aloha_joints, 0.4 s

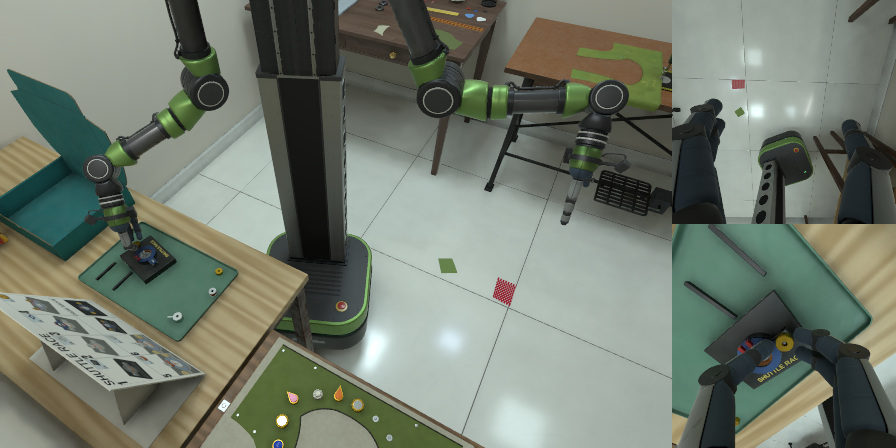R joints 52 -7 80 41 -67 91, 337 -439 63, -1 -1 -100, -93 -38 1, 22, tips 0 -20 146, 12 19 147, -12 19 147. L joints 80 20 81 42 -102 79, 247 722 266, 7 15 -99, 89 -45 0, 126, tips 0 75 145, 12 -74 147, -12 -74 147. Torso joints 836. Base. Camera 1026 268 1022, -64 -10 -76, -13 99 -3
[1.400, 0.348, 1.416, 0.729, -1.781, 1.371, 1.00, 0.000, 0.075, 0.145, 0.012, -0.074, 0.147, -0.012, -0.074, 0.147, 0.904, -0.114, 1.394, 0.723, -1.170, 1.594, 0.17, 0.000, -0.020, 0.146, 0.012, 0.019, 0.147, -0.012, 0.019, 0.147, 0.836, 0.000, 0.000, 0.000]

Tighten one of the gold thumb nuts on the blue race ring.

[1.399, 0.348, 1.416, 0.729, -1.781, 1.371, 1.00, 0.000, 0.075, 0.145, 0.012, -0.074, 0.147, -0.012, -0.074, 0.147, 0.863, 0.075, 1.190, 0.509, -1.741, 0.818, 0.17, 0.000, -0.019, 0.146, 0.012, 0.020, 0.147, -0.012, 0.019, 0.147, 0.836, 0.000, 0.000, 0.000]
